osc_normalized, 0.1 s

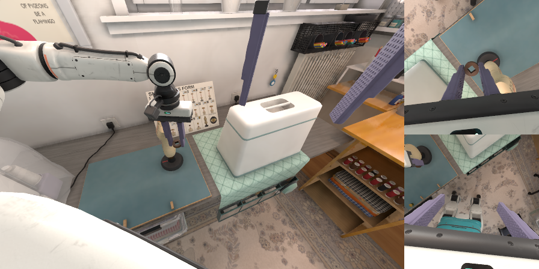R 370 -35 516, 0 0 -100, 0 -100 0, 128. L 430 235 258, 1 -1 -100, -27 96 -1, 34. Base. Camera 146 29 633, 67 25 -70, 35 -94 0

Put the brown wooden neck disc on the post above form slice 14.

[0.000, 0.000, 0.000, 0.000, 0.000, 0.000, -1.00, 0.041, 0.073, 0.138, 0.003, 0.001, -0.026, 0.55, 0.000, 0.000, 0.000]
